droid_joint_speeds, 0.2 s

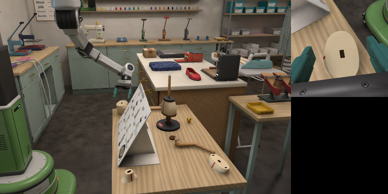R joints -90 60 119 71 -108 -82 -49, 590 166 116, -26 -68 -68, -93 37 0, 92. Torso joints 570. Base. Camera 549 -1271 654, 13 93 -35, 99 -14 -1

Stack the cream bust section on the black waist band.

[0.03, -0.05, 0.00, -0.07, 0.02, 0.02, 0.04, 0.02, -0.001, 0.000, 0.000, 0.00]
